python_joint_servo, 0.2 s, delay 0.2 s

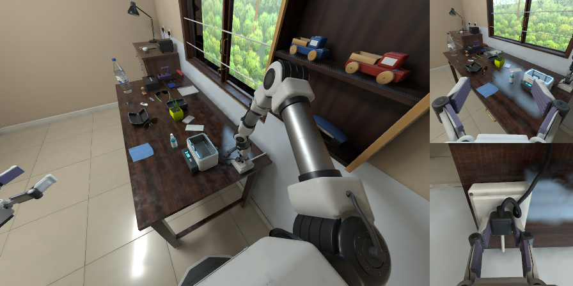R joints 117 24 100 -66 -23 -49, 510 -434 64, 0 -20 -98, 100 0 0, 35. L joints 159 61 131 105 -31 -8, 534 276 407, 75 -65 -7, -66 -75 -2, 96. Torso joints 678. Camera 122 -35 742, 61 -33 -72, -47 -88 0
right.servo_j([2.039, 0.424, 1.751, -1.159, -0.410, -0.850])
right.gripper.move(0.035)
left.servo_j([2.770, 1.056, 2.295, 1.827, -0.547, -0.132])
left.gripper.move(0.096)
torso.move(0.678)

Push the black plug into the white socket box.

right.servo_j([2.053, 0.430, 1.768, -1.203, -0.404, -0.808])
right.gripper.move(0.000)
left.servo_j([2.777, 1.066, 2.297, 1.825, -0.537, -0.135])
